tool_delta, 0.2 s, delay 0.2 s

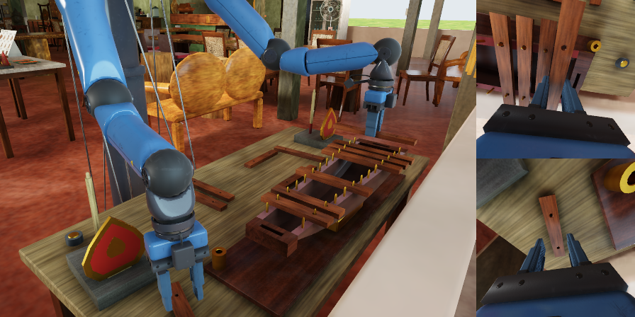R -92 453 450, 7 99 -13, 89 0 45, 44. L 402 324 965, 0 100 0, 64 0 77, 27. Base. Camera 503, 0 40 92, 100 -1 0

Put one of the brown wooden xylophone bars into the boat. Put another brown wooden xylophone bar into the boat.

R500500500 L486510512500500500473 B500500500
